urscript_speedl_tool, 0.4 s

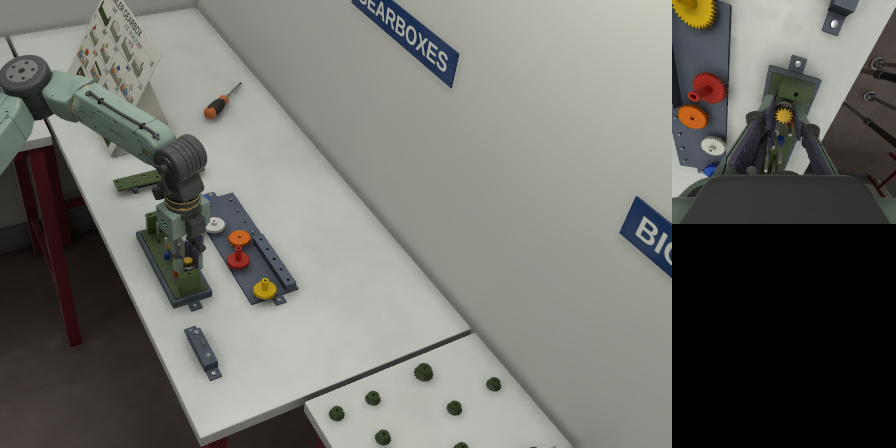R -196 1049 1056, 0 100 0, -72 0 -69, 22. Base. Camera 1921, 6 66 75, 100 -9 0

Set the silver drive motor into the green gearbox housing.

speedl(in_tool([0.000, -0.001, 0.016, 0.00, 0.00, 0.00]), a=5)
rq_move(229)
set_base([0.000, 0.000, 0.000])
